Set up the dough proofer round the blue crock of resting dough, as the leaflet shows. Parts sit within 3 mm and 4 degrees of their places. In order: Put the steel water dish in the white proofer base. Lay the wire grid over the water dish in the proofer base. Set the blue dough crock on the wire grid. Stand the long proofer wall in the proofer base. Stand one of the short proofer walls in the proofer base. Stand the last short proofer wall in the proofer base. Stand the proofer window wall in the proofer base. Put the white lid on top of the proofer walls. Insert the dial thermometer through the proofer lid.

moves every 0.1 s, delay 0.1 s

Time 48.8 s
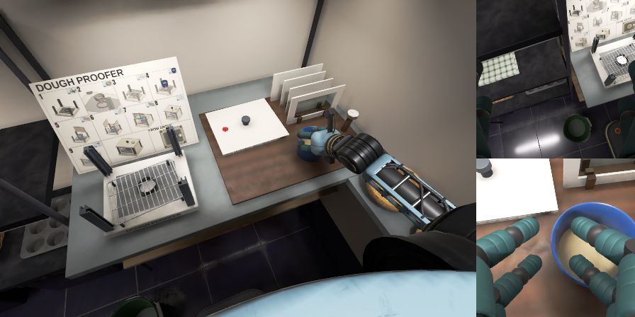C554 R560626360482562577598502521024t518479631i519520631m481520631r481480631e608591252 L370495254486568572599514506112t519566631i519434631m481434631r481566631e386526183 E480554

R516503497
hold
R501500500500501499500
hold
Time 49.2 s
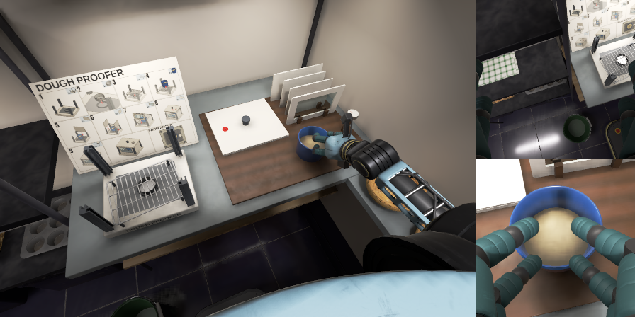C554 R569628359488562577599501515024t518479631i519520631m481520631r481480631e608591247 L370495254486568572599514506112t519566631i519434631m481434631r481566631e386526183 E480554

hold
R486495500501496496500i500499500r500502500
R470491501501492493500t500504499i500493498m500495499r500507498
R453487501501488489500t500502500i500498500m500498500r500502500
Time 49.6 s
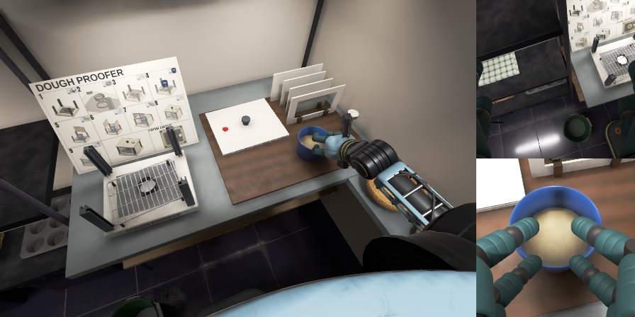C554 R566627359489562577599498516024t518480631i519520631m481520631r481481631e607592249 L370495254486568572599514506112t519566631i519434631m481434631r481566631e386526183 E480554

R442486501501485486500t500504499i500494498m500494498r500507498e495505536
R436485499501483485500t500499501i500501501m500501501r500499501e492505542
R434485497501482484500t500500501m500501501r500498501e488506545
R434485494501481484500e482508544
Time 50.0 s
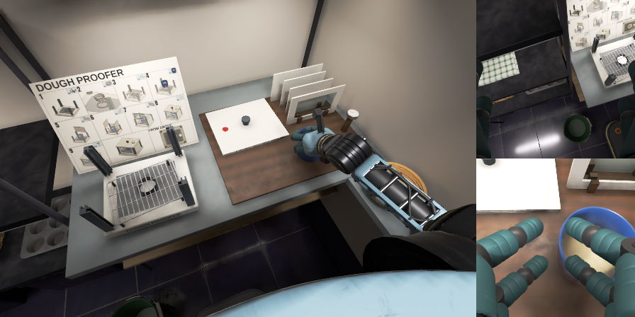C554 R547623359486564576593482532017t518482631i519516630m481517630r481485631e604595262 L370495254486568572599514506112t519566631i519434631m481434631r481566631e387526183 E480554

R435485491501481484500r500498500e476510542
R435485488501481484500i500501500e470511539
R436485486501481484500e466512537
R436485484502480485500e462511534
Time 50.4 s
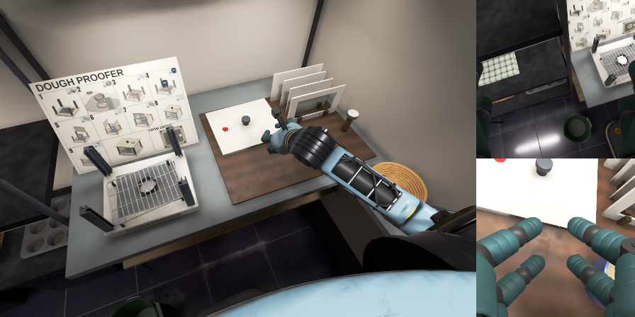C554 R528619357483565574581467548019t518482631i519517631m481518631r481482631e598598272 L370495254486568572599514506112t519566631i519434631m481434631r481566631e387526183 E480554

R438485482502480485500e460510532
R439484479502480485500e458508530
R441484476502480485500e456505528
R442484474503480485500e454503525
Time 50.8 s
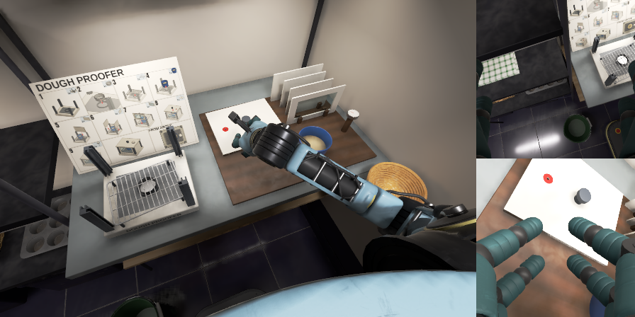C554 R506614351480567571561452563019t518482631i519518631m481518631r481482631e584601283 L370495254486568572599514506112t519566631i519434631m481434631r481566631e387526183 E480554

R443485472503480485500e453500523
R444485470503480485500e452498521
R445485467503480486500e451496518
R446487465503480486500e451494515
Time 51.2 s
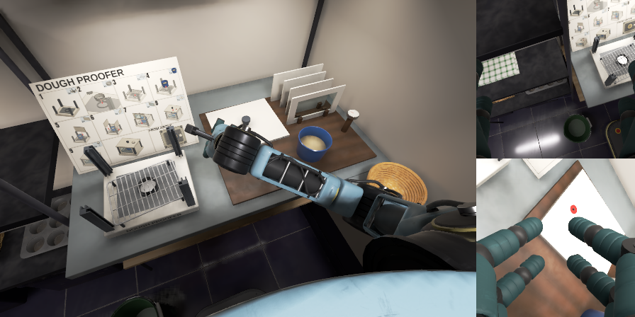C554 R484608341476569568532440573019t518482631i519518631m481518631r481482631e564602293 L370495254486568572599514506112t519566631i519434631m481434631r481566631e387526183 E480554

R448489463503480486500e451493512
R451492462504481486500e453491508
R454494462504482487500e456491505
R460497465503484489500
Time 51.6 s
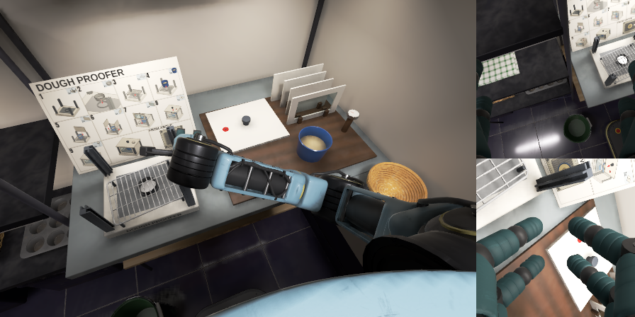C554 R468605330473571565508434575019t518482631i519518631m481518631r481482631e552600296 L370495254486568572599514506112t519566631i519434631m481434631r481566631e387526183 E480554

R468499470502486491500
R481500480501491495500
R492500489
hold
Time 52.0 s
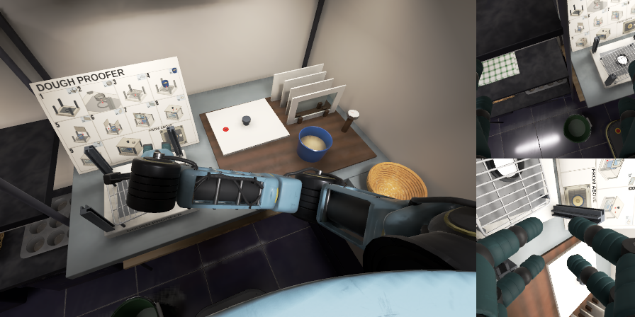C554 R456605320471572563487432572019t518482631i519518631m481518631r481482631e541597296 L370495254486568572599513506112t519566631i519434631m481434631r481566631e387526183 E480554

R501499499
hold
hold
hold
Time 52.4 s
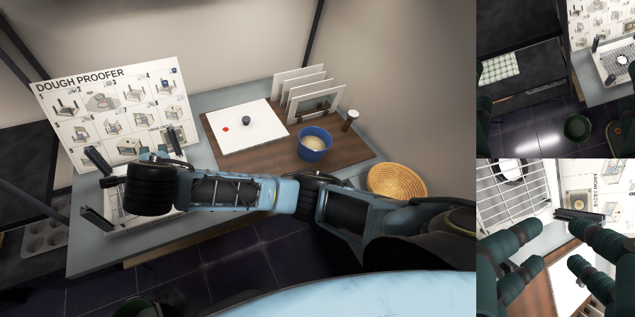C554 R455605319471572563487432572019t518482631i519518631m481518631r481482631e540597296 L370495254486568572599514506112t519566631i519434631m481434631r481566631e387526183 E480554

R501500499
R496505495500498499500e498497502
R485519485501495498500e493494504
R473537474501491496500e487489507
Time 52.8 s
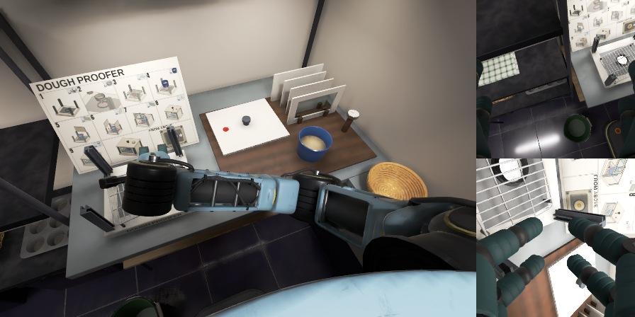C554 R454606318470572563486432572019t518482631i519518631m481518631r481482631e540597296 L370495254486568572599514506112t519566631i519434631m481434631r481566631e387526183 E480554

R469557467502488494500e482485509
R474567468502488492500e481483510
R485565477502490492500e484484509
R494549487502493494500e488487507
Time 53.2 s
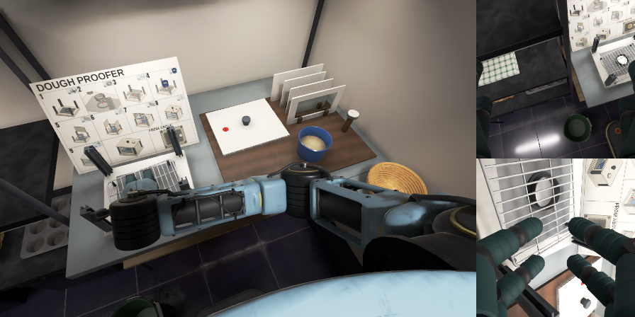C554 R444624309468573561472431567019t518482631i519518631m481518631r481482631e534592299 L370495254486568572599513506112t519566631i519434631m481434631r481566631e387526183 E480554

R500528495
hold
hold
hold
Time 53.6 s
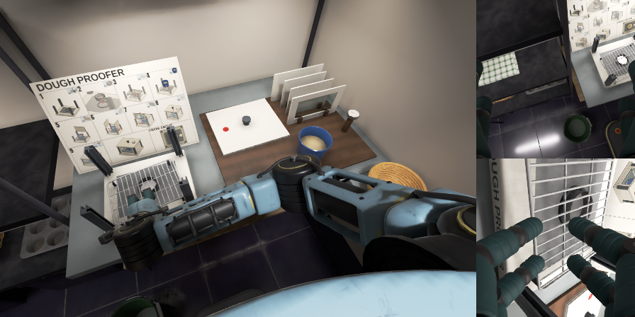C554 R443634307469573561466431564019t518482631i519518631m481518631r481482631e532590300 L370495254486568572599514506112t519566631i519434631m481434631r481566631e387526183 E480554

hold
R500507500t500498500i500502500m500502500r500498500
R500514501
R500519502
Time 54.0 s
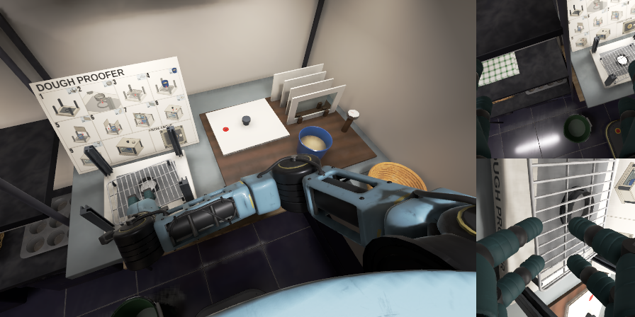C554 R443635307469573561466432565021t518481631i519519631m481519631r481481631e532590300 L370495254486568572599513506112t519566631i519434631m481434631r481566631e387526183 E480554

R500519503
R499518505
R497516507
R495511511
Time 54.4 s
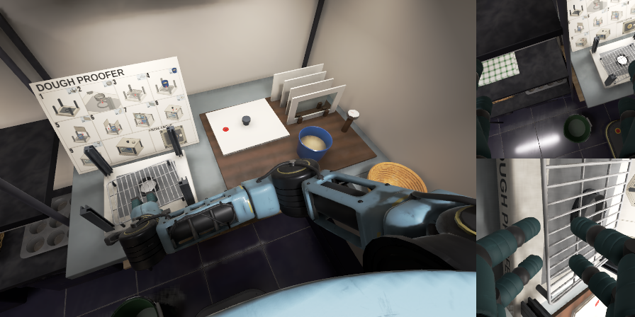C554 R442642308469573561466432565023t518480631i519520631m481520631r481480631e532592298 L370495254486568572599514506112t519566631i519434631m481434631r481566631e387526183 E480554

R494505513
R496501510
hold
hold
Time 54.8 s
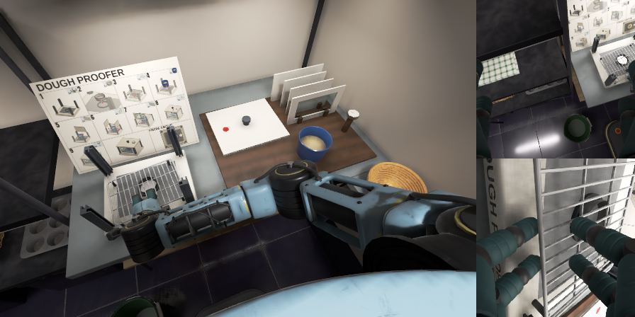C554 R440644312469573561466432565023t518480631i519520631m481520631r481480631e531591298 L370495254486568572599513506112t519566631i519434631m481434631r481566631e387526183 E480554

hold
L502499499
hold
Rt500506500i500495500m500495500r500505500
hold
Rt500504500i500495500m500495500r500505500
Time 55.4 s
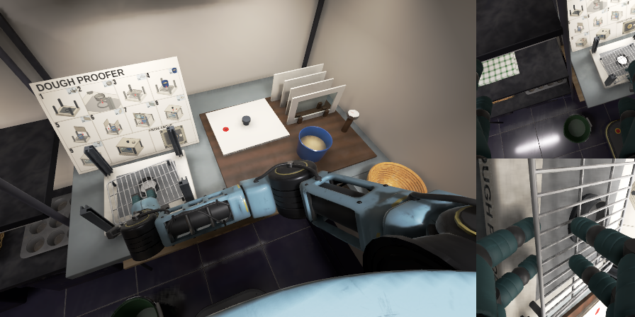C554 R440644312468573561466432565018t518483632i519518631m481518631r481482631e531591298 L370495254486568572599513506112t519566631i519434631m481434631r481566631e387526183 E480554

Rt500499499i500495500m500495500r500505500
Ri500495500m500495500r500505500
Ri500499500m500498500r500500499
Rt500507498i500493497m500494497r500508497
Rt500512497i500486494m500487494r500515494
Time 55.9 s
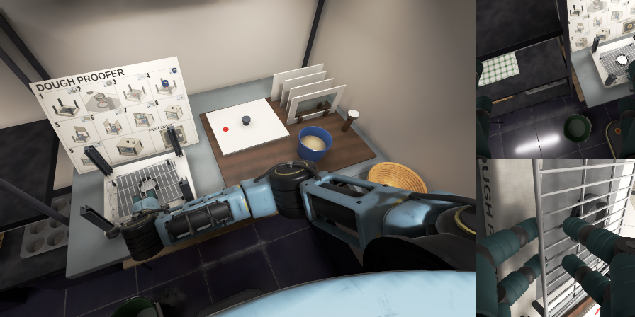C554 R440644312468573561466432565014t518483631i519513632m481513631r481485632e531591298 L370495254486568572599513506112t519566631i519434631m481434631r481566631e387526183 E480554

Rt500514495i500481491m500482491r500521491
Rm500482491r500519491
Rr500517492
Ri500482491m500483492
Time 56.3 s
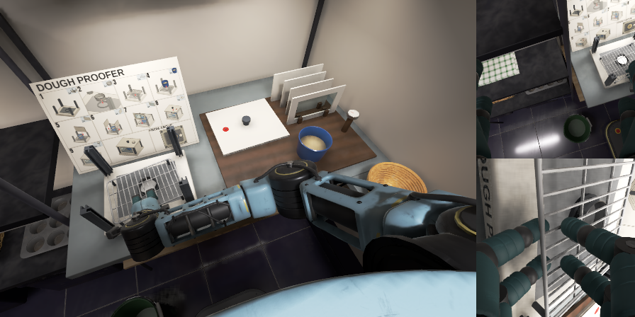C554 R440644312468572561467431564008t518488630i519512630m481512630r481488631e531592298 L370495254486568572599513506112t519566631i519434631m481434631r481566631e387526183 E480554

hold
hold
R500491503e497493505
R498480506i500484493
R496470511
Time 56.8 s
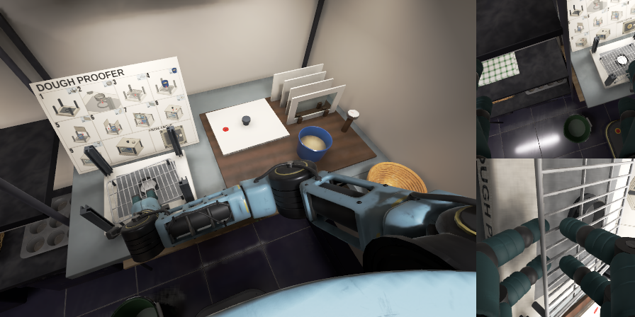C554 R440642313468572562467430564006t518488630i519510630m481511630r481489630e531590299 L370495254486568572599513506112t519566631i519434631m481434631r481566631e387526183 E480554

R494465515
R492464518
R490464521
R489467524
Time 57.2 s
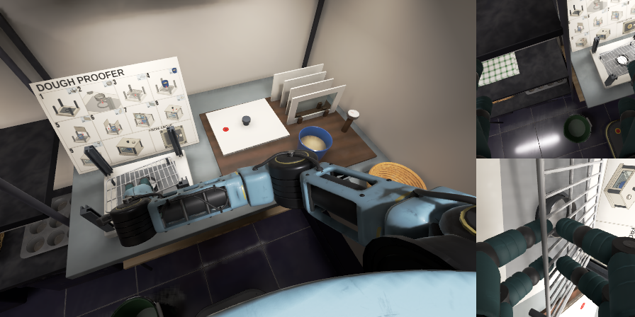C554 R438631318468573561466432565001t518491629i519508629m481508629r481491629e529586302 L370495254486568572599513506112t519566631i519434631m481434631r481566631e387526183 E480554

R488470525500501500500
R490474522503503501500e489484505
R494477516506505503500
R498479509508507504500
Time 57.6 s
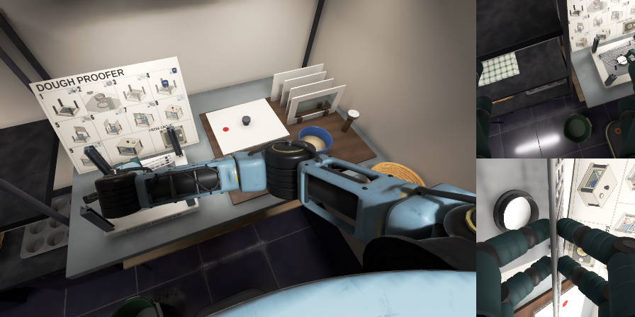C554 R433622326469572562468431565000t518492628i519508629m481508629r481493628e526581304 L370495254486568572599513506112t519566631i519434631m481434631r481566631e387526183 E480554

R500481505509509504500t500505498i500486493m500486493r500510495
R501483503509508504500
R502487502508507503500
R501491500
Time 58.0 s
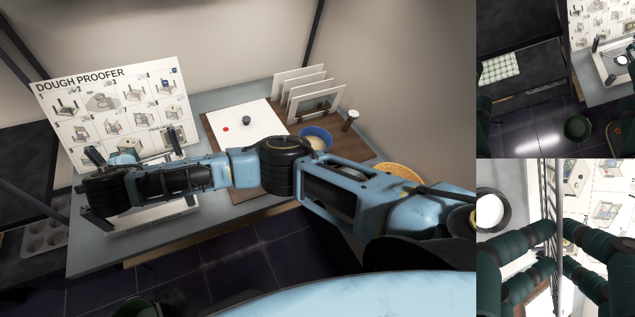C554 R433616328472565570476424561000t518493628i519508629m481509629r481493628e524579303 L370495254486568572599513506112t519566631i519434631m481434631r481566631e387526183 E480554

hold
R502498500501501501500
hold
R502499499
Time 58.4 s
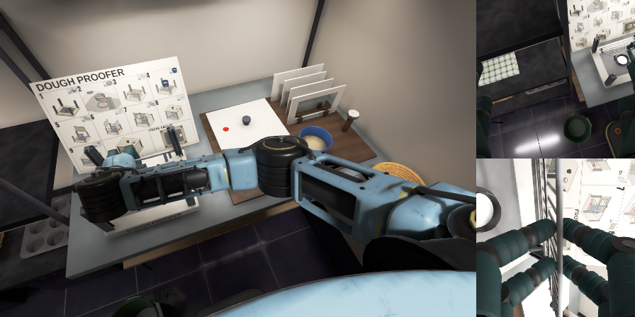C554 R433614328474562574479422558000t518493628i519508629m481509629r481493628e523579303 L370495254486568572599513506112t519566631i519434631m481434631r481566631e387526183 E480554

hold
R501502499i500485492m500485492r500509497
R500509501
R500514503
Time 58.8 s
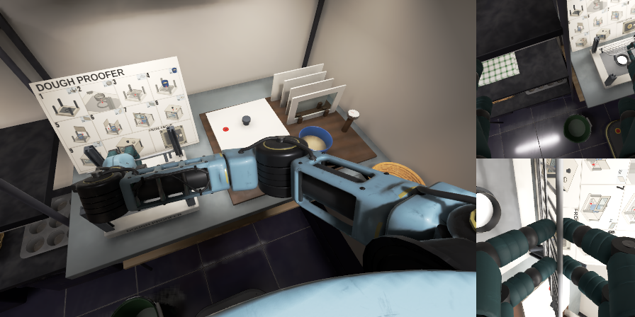C554 R433614328474562574479421558000t518493628i519508629m481508629r481493628e523579303 L370495254486568572599513506112t519566631i519434631m481434631r481566631e387526183 E480554

R500517504
R500516505500501501500
R499513505
R501511500
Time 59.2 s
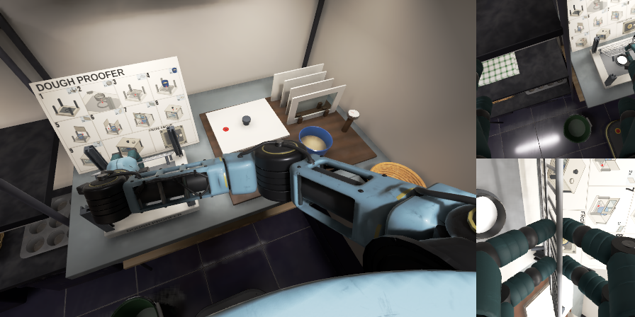C554 R432620330474562574480421559000t518493628i519508629m481508629r481493628e523581301 L370495254486568572599513506112t519566631i519434631m481434631r481566631e387526183 E480554

R504511492
R507515485
R508520481e502508495
R509525479
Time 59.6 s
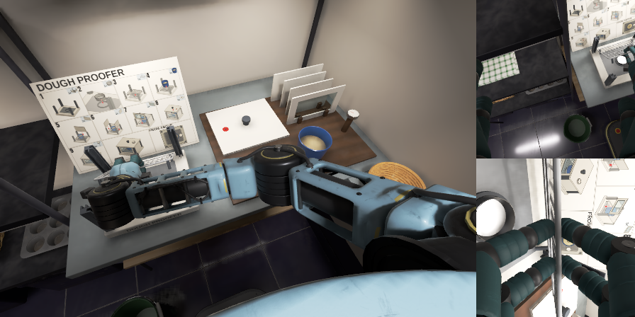C554 R433623329474562574481421559000t518492628i519508629m481508629r481493628e522583300 L370495254486568572599514506112t519566631i519434631m481434631r481566631e387526184 E480554

R510529478
R509530479500499500500
R508530480
R507528484i500487493m500487493
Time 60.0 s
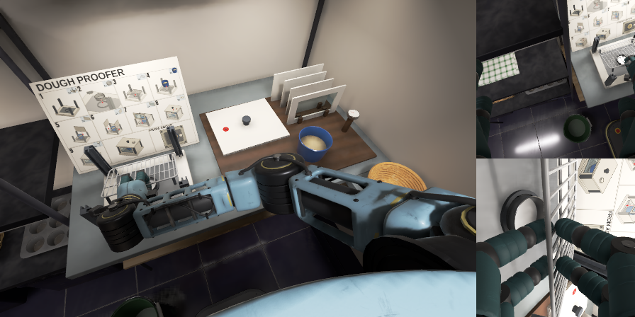C554 R435633321474562574480421558000t518491629i519507629m481507629r481491630e524587297 L370495254486568572599513506112t519566631i519434631m481434631r481566631e387526183 E480554

R506526488i500488494m500488494r500512494
R504521492
R503517494499500500500
R503512496
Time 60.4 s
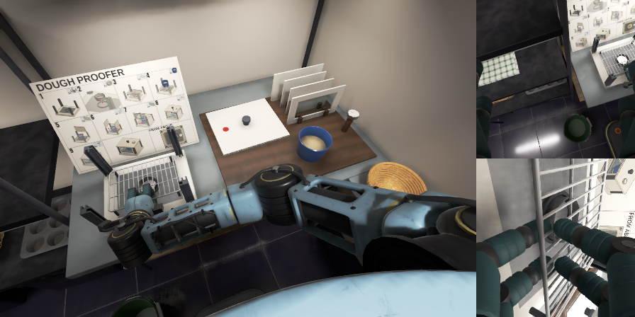C554 R437642317473561575480421558001t518489630i519506628m481506628r481490630e524591293 L370495254486568572599513506112t519566631i519434631m481434631r481566631e387526183 E480554

Rt500510496i500490496m500490496r500515493
hold
hold
hold
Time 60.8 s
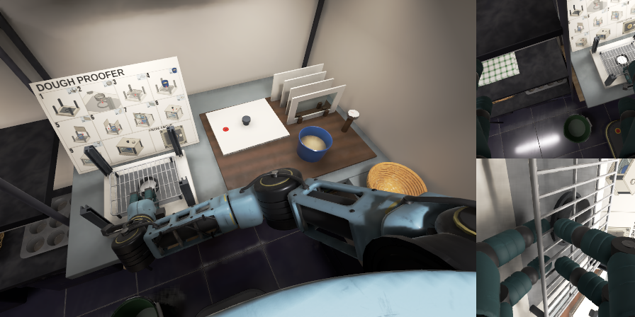C554 R437644316473561575480420557002t518488630i519506628m481507628r481489631e524592293 L370495254486568572599514506112t519566631i519434631m481434631r481566631e387526183 E480554

hold
R501501500t500508496i500493497m500493497r500512494
Rt500503499i500497499m500498499r500504498
Rt500499500i500501500m500501500r500499500
Rt500497500i500503500m500503500r500497500
Rt500495500i500505500m500505500r500495500
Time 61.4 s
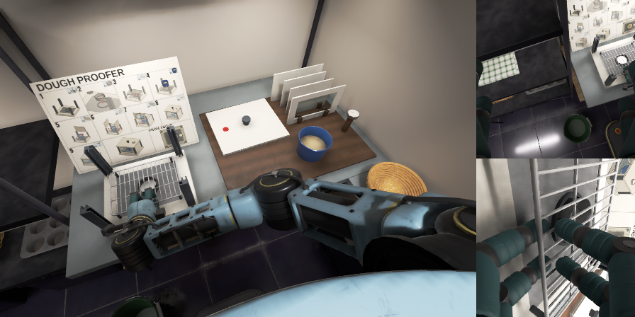C554 R437645316473561575480421558004t518487630i519508628m481508628r481488631e524592293 L370495254486568572599513506112t519566631i519434631m481434631r481566631e387526183 E480554

Rt500492500i500510502m500509502r500491500
Rt500495501i500512503m500511503r500493500
Rr500496500
Ri500504501m500504501
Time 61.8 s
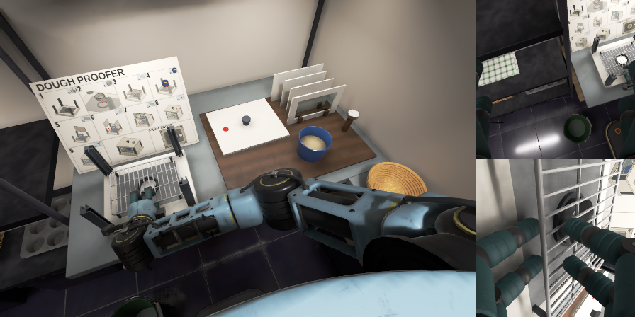C554 R437645316473562574480421559022t518480631i519518630m481518630r481480631e524592293 L370495254486568572599513506112t519566631i519434631m481434631r481566631e387526183 E480554

hold
hold
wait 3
R502498498
R506494488e501499501
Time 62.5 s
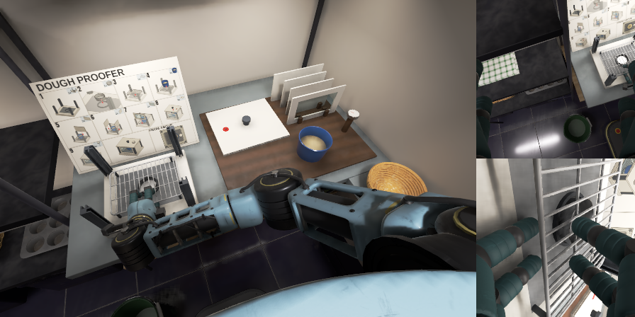C554 R437645316473562574480422559024t518480631i519521631m481520631r481479631e524592293 L370495254486568572599513506112t519566631i519434631m481434631r481566631e387526183 E480554

R509487478e503500502
R511471479500501501500e505496508
R512453488500502502500e507492514
R514441501499503503500e510487520
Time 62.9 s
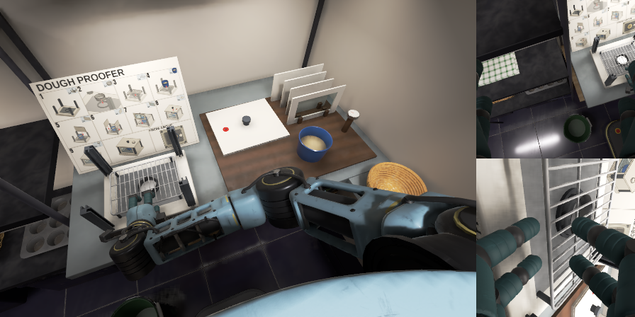C554 R439641311473562574480422559024t518480631i519521631m481520631r481479631e526592294 L370495254486568572599513506112t519566631i519434631m481434631r481566631e387526183 E480554

R518437512498505504500e514486522
R522437520498507506500e517485523
R527439525498509508500
R533447530498510510500
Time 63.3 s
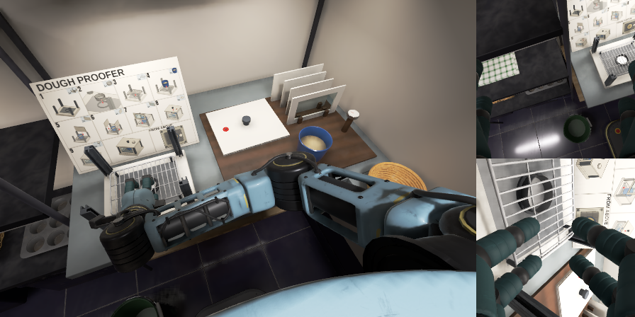C554 R445619314474562574488422562024t518480631i519521631m481520631r481479631e532586303 L370495254486568572599513506112t519566631i519434631m481434631r481566631e387526183 E480554

R540456535497512511500
R547470539496514513500e543497516
R553482541496516515500e550500512
R557493542496517516500e556503506
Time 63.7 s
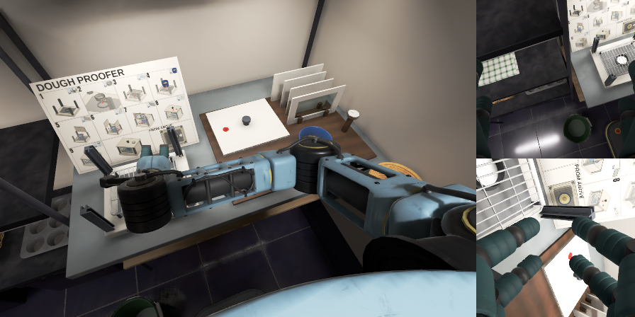C554 R456606324475563574504424565024t518480631i519521631m481520631r481479631e542585308 L370495254487568572599513506112t519566631i519434631m481434631r481566631e387526183 E480554

R559500540496517516500e559504500
R560505538496517516500e560503495
R561508535496517516500e561501491
R562510532496518517500e561499487
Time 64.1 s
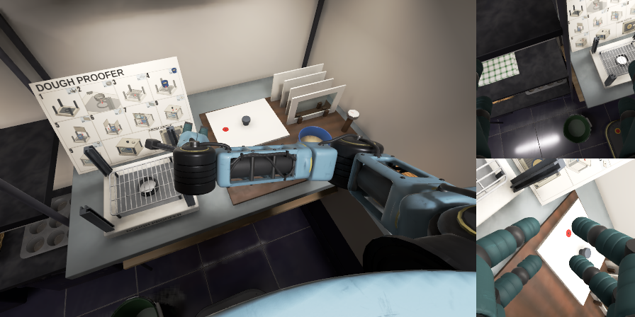C554 R475605338478562575531432566024t518480631i519521631m481520631r481479631e562586309 L370495254487568572599513506112t519566631i519434631m481434631r481566631e387526183 E480554

R564511530496518517500e561495483
R565512527496517517500e560491480
R566512524496517517500e559486477
R567513521496517516500e557481475
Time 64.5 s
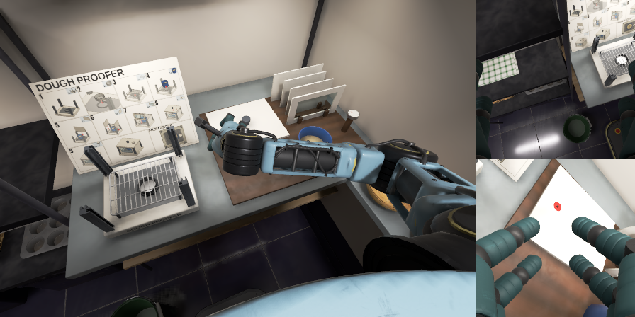C554 R496609349480562576556444561024t518480631i519521631m481520631r481479631e583585303 L370495254487568572599513506112t519566631i519434631m481434631r481566631e387526183 E480554

R567512519496517516500e554474474
R565512515497516516500
R563511512497516515500
R555510509497514513500
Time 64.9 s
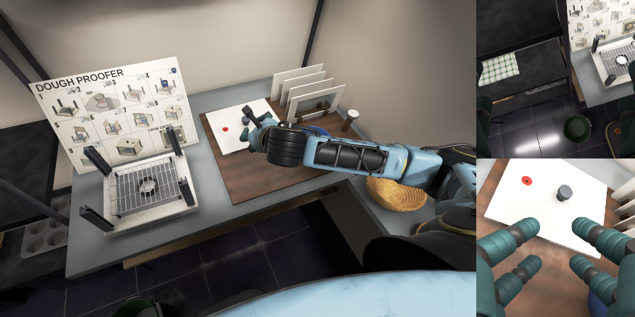C554 R518613356483562576577460550024t518480631i519521631m481520631r481479631e601577295 L370495254486568572599513506112t519566631i519434631m481434631r481566631e387526183 E480554

R546508507498511511500
R530505504499507507500
hold
hold
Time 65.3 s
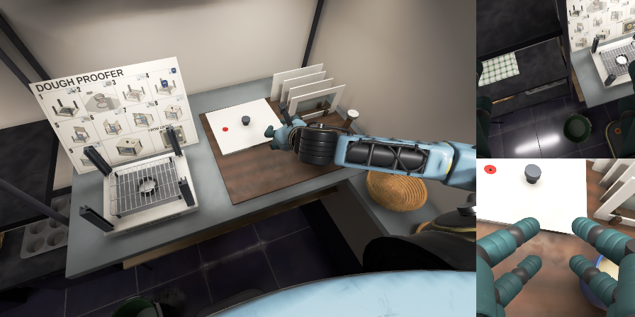C554 R534616359485562577588473539024t518480631i519521631m481520631r481479631e612566288 L370495254486568572599514506112t519566631i519434631m481434631r481566631e386526183 E480554

hold
hold
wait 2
R496500498499499501500
R489500498499498504500e497510499
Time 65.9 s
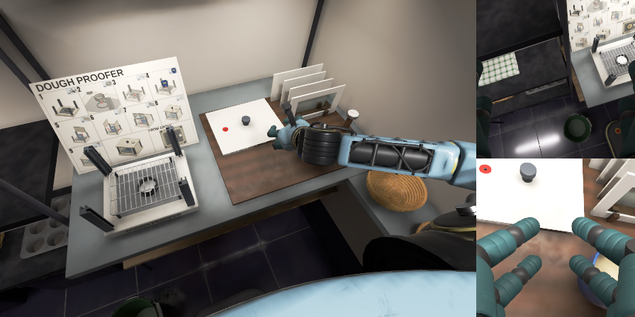C554 R535616359485562577588473539024t518480631i519521631m481520631r481479631e612566288 L370495254486568572599514506112t519566631i519434631m481434631r481566631e386526183 E480554

R482501498498496507500e495518496
R478501498497496510500e493529490
R481502500497497512500e492536483
R491502502497499514500e492541473
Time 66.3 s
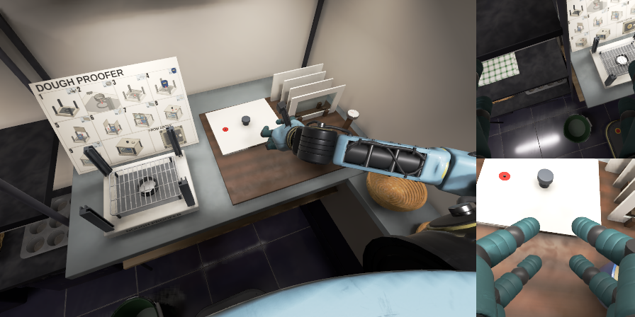C554 R528617358475563574588483544024t518480631i519521631m481520631r481479631e610574285 L370495254486568572599514506112t519566631i519434631m481434631r481566631e387526183 E480554

R508505505497503514500e493542462
R528509508498508513500e494540451
R550514508498513511500e495534443
R569519505499516507500e496526439
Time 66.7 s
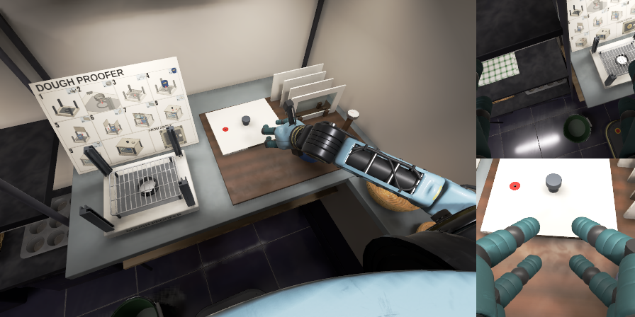C554 R531619360470561573592498540024t518480631i519521631m481520631r481479631e609585276 L370495254486568572599513506112t519566631i519434631m481434631r481566631e387526183 E480554

R582521500499518503500e497518439
R584521495499517500500e497511443
R576517491499515498500e497505453
R558512491500512497500e497502466
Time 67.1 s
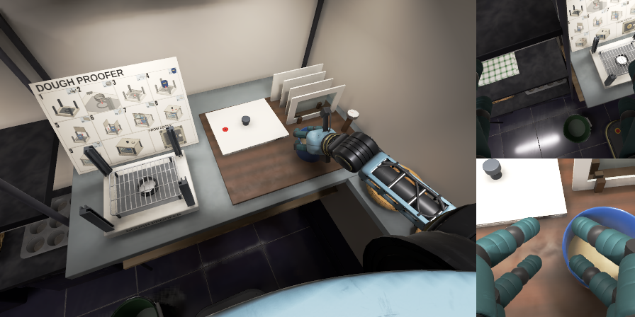C554 R560626360482562577598502521024t518480631i519521631m481520631r481479631e608591252 L370495254486568572599513506112t519566631i519434631m481434631r481566631e386526183 E480554

R536507494e498501480
R517503497500504498500e498502491
hold
hold
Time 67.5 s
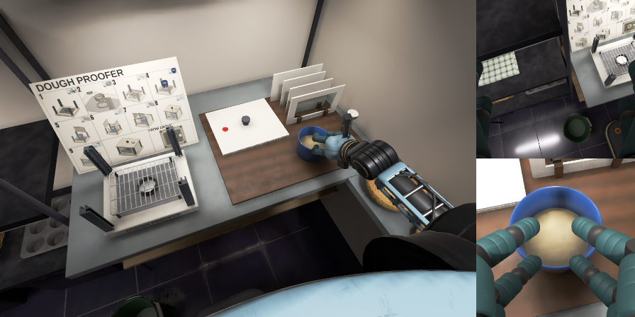C554 R569628359488562577599500515024t518480631i519521631m481520631r481479631e607591247 L370495254486568572599514506112t519566631i519434631m481434631r481566631e386526183 E480554

hold
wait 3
R500499500
R499499500
hold
